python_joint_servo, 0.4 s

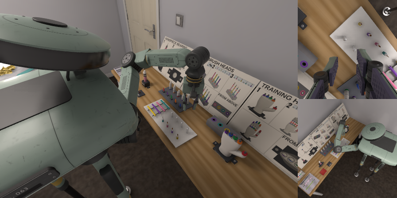R joints -55 108 58 123 56 105 61, 547 -69 218, -1 -1 -100, -67 75 0, 30. Torso joints 604. Base. Camera 123 -382 723, 40 63 -67, 81 -58 -7
arm.servo_j([-0.969, 1.891, 1.011, 2.138, 0.977, 1.825, 1.071])
arm.gripper.move(0.030)
torso.move(0.604)
base.move(0.000, 0.000, 0.000)

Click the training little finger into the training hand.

arm.servo_j([-1.085, 1.892, 1.144, 1.985, 1.091, 1.803, 1.192])
